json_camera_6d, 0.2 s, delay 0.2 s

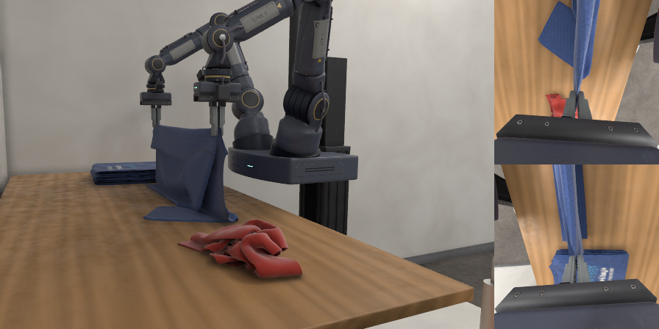R -349 -154 1637, -1 99 12, -90 4 -43, 3. L -75 -85 1078, -1 99 12, 90 -4 44, 4. Base. Camera 1086, 1 -99 -12
{"right": {"position": [-0.349, -0.154, 1.637], "rotation": [0.436, 0.110, -0.893, -0.900, 0.042, -0.434], "gripper": 0.003}, "left": {"position": [-0.075, -0.085, 1.078], "rotation": [-0.439, -0.110, 0.892, 0.899, -0.043, 0.437], "gripper": 0.004}, "base": [0.000, 0.000, 0.000]}

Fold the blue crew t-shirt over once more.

{"right": {"position": [-0.374, -0.139, 1.627], "rotation": [0.442, 0.115, -0.890, -0.897, 0.077, -0.436], "gripper": 0.000}, "left": {"position": [-0.099, -0.069, 1.068], "rotation": [-0.433, -0.108, 0.895, 0.901, -0.077, 0.426], "gripper": 0.002}, "base": [0.000, 0.000, 0.000]}
